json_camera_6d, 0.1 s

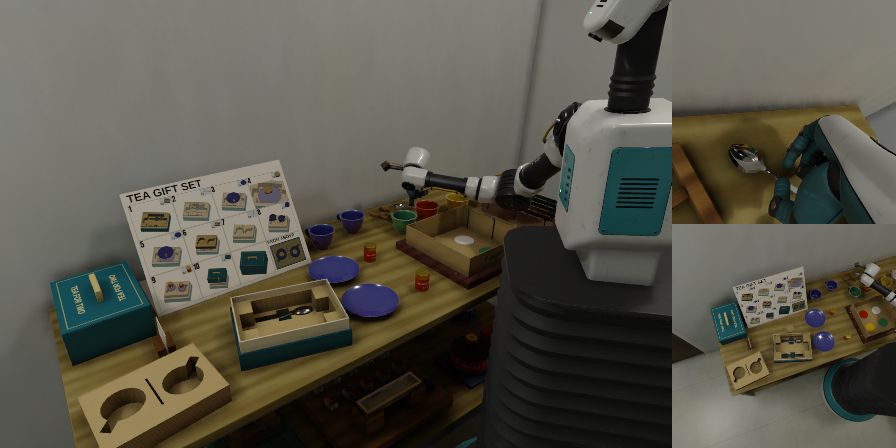R 267 -68 1641, 3 90 44, 21 -43 88, 3, tips 17 34 106, 18 60 108, 6 43 74, -10 40 66, -21 39 60. Base. Camera 673, -3 -90 -43
{"arm": {"position": [0.267, -0.068, 1.641], "rotation": [-0.977, -0.069, 0.200, 0.210, -0.431, 0.877], "gripper": 0.003, "thumb": [0.017, 0.034, 0.106], "index": [0.018, 0.060, 0.108], "middle": [0.006, 0.043, 0.074], "ring": [-0.010, 0.040, 0.066], "little": [-0.021, 0.039, 0.060]}, "base": [0.000, 0.000, 0.000]}

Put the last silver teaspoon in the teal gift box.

{"arm": {"position": [0.266, -0.068, 1.642], "rotation": [-0.977, -0.069, 0.200, 0.210, -0.431, 0.877], "gripper": 0.003, "thumb": [0.017, 0.033, 0.106], "index": [0.018, 0.060, 0.108], "middle": [0.006, 0.044, 0.074], "ring": [-0.010, 0.040, 0.066], "little": [-0.022, 0.039, 0.060]}, "base": [0.000, 0.000, 0.000]}
